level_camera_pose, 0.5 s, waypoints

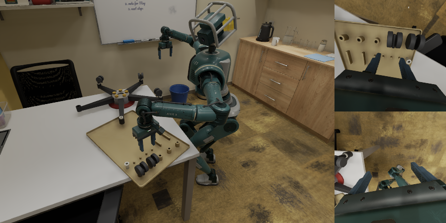R -20 501 1600, -1 100 0, 77 1 63, 110. L -96 605 619, -1 100 2, -78 0 -62, 52. Base. Camera 733, 0 56 83, 100 1 0
R495625650499600500577501563110 L476651405499600502422500438052 B500500500

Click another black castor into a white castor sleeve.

L479655400499600501430501428052
